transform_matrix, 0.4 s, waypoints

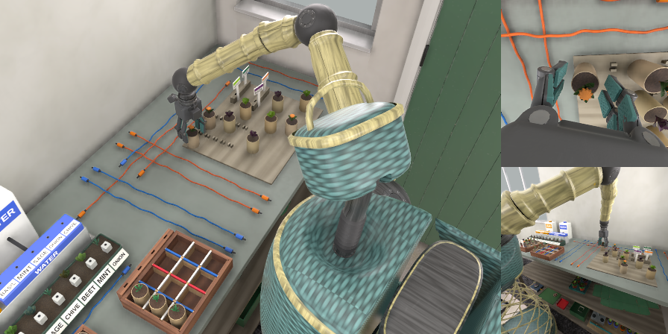R 821 -343 876, 0 0 -100, -18 -98 0, 66. Base. Camera -104 493 2060, 41 -53 -75, -78 -62 1
matrix: 0.984 -0.180 0.000 0.821 -0.180 -0.984 -0.003 -0.343 0.000 0.003 -1.000 0.876; gripper: 0.066
base: 0.000 0.000 0.000

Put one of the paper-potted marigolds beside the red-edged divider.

matrix: 0.984 -0.180 0.001 0.821 -0.180 -0.984 -0.003 -0.344 0.002 0.002 -1.000 0.874
